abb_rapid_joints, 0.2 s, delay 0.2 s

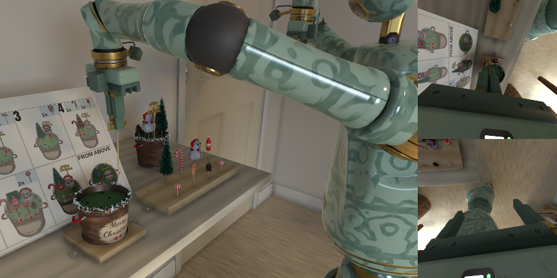R joints 131 56 -70 132 -98 140 -137, 278 -222 1171, 0 0 -100, -17 -99 0, 110. L joints 123 24 -111 60 152 -109 -43, 613 195 1069, -2 -7 -100, -94 35 -1, 4. Torso joints 279. Camera 240 799 1289, 25 -91 -34, -96 -29 5
T_ROB_R: MoveAbsJ [130.7,56.4,-69.7,132.3,-98.3,140.1,-136.9], vmax, fine, tool0;
T_ROB_R: g_MoveTo 110.0;
T_ROB_L: MoveAbsJ [122.5,24.0,-110.9,60.3,152.2,-108.5,-42.7], vmax, fine, tool0;
T_ROB_L: g_MoveTo 3.7;
Set_torso [278.8];

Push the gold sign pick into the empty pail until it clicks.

T_ROB_R: MoveAbsJ [131.1,56.4,-69.5,132.2,-98.1,140.5,-137.1], vmax, fine, tool0;
T_ROB_L: MoveAbsJ [118.0,26.6,-103.8,52.3,150.0,-116.8,-45.5], vmax, fine, tool0;
T_ROB_L: g_MoveTo 0.4;
Set_torso [276.9];
